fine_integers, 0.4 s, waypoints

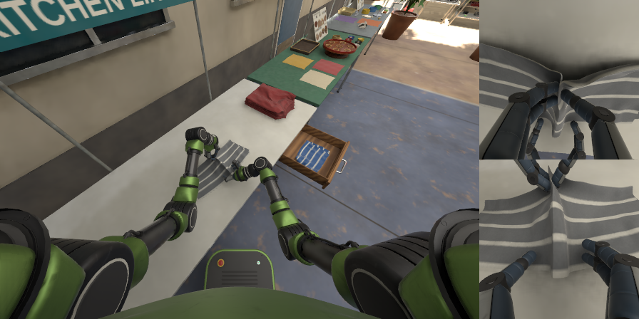R 577 60 811, 48 57 -66, 77 -64 0, 69, tips 0 -44 145, 12 43 147, -12 42 147. L 650 153 859, -4 2 -100, 77 -64 -4, 0, tips 0 10 145, 12 -7 146, -12 -7 146. Base. Head 0 55. Camera 107 0 1612, 57 0 -82, 0 -100 0
57718,5988,81120,-23421,-10911,-10597,6945,0,-4400,14546,1152,4268,14655,-1151,4242,14671,65009,15300,85908,-28126,-13148,349,26,0,1027,14493,1152,-696,14633,-1151,-722,14590,0,0,0,-1,9596

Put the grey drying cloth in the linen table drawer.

58155,6432,80867,-23488,-10921,-10526,6998,0,-4426,14547,1152,4303,14656,-1152,4278,14672,64999,15277,85929,-28128,-13152,348,0,0,-2043,12462,1151,1891,13186,-1152,1669,13293,4,-20,-2,-7,9569
